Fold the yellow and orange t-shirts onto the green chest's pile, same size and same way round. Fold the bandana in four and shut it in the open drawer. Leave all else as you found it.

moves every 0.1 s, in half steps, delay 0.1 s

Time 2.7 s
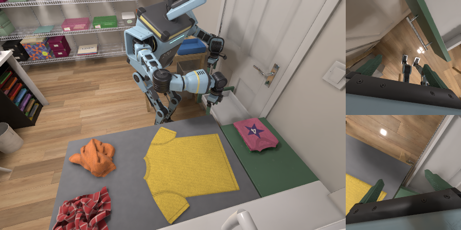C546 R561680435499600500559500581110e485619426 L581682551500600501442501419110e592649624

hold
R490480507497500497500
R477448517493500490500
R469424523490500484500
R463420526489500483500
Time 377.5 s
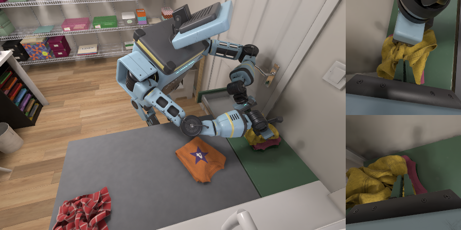C546 R630681383562577513521500402006e519643369 L614670404555575463417552482003e617616492

R494502497499500501500
R500500500
hold
hold
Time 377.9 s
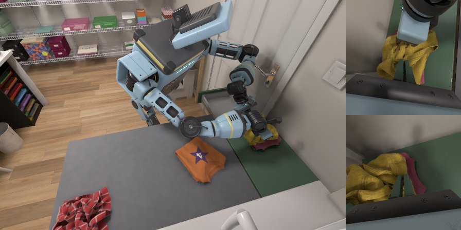C546 R629682383562578513521499402006e518643368 L614670404555575463417552482003e617616492

hold
R497500500
R494500500501500501500
R493502501
R493502501500500503500
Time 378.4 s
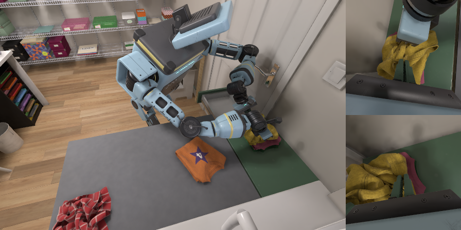C546 R628681383561578513521500402006e518643368 L614670404555575463417552482003e617616492

R494504500
R496504499
R496506499
R496506499499502501518
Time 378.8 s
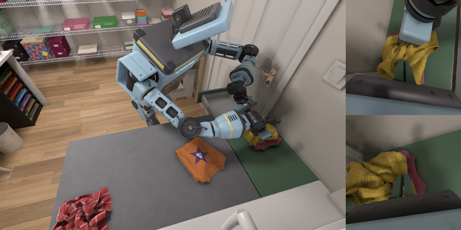C546 R627682383560579513521500402006e518643368 L614670404555575463417552482003e617616492

hold
R496496499500500500516
R489472494
R479448487
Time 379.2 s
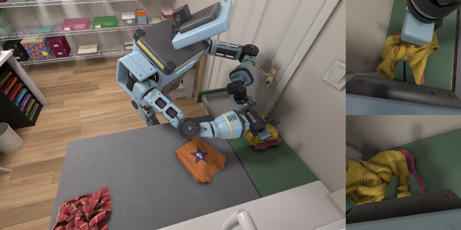C546 R626682383560579513521500402027e517643367 L614670404555575463417552482003e617616492

R470438482
R463444475501500499500
R456450471501500496500
R450458468501500496503
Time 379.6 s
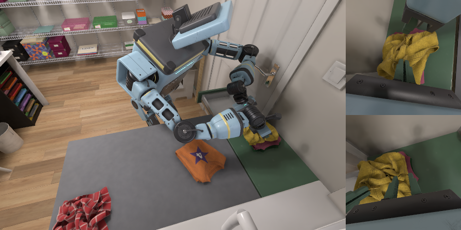C546 R620670378561578513520500402027e512641360 L614670404555575463417552482003e617616492

R448464468
R443470469500498497500
R439476471
R436482471501500499500
